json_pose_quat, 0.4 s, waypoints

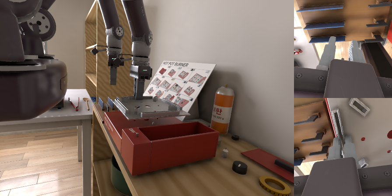R 408 124 119, 0 0 -100, 0 -100 0, 10. L 349 302 150, -1 0 -100, -26 -97 0, 30. Base. Camera 158 -492 262, 41 88 -22, 91 -41 7
{"right": {"position": [0.408, 0.124, 0.119], "rotation": [0.002, -1.000, 0.000, 0.002], "gripper": 0.010}, "left": {"position": [0.349, 0.302, 0.150], "rotation": [0.001, -0.992, 0.129, 0.004], "gripper": 0.030}, "base": [0.000, 0.000, 0.000]}

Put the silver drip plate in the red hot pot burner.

{"right": {"position": [0.408, 0.126, 0.108], "rotation": [0.001, -1.000, 0.000, 0.001], "gripper": 0.000}, "left": {"position": [0.349, 0.301, 0.151]}}
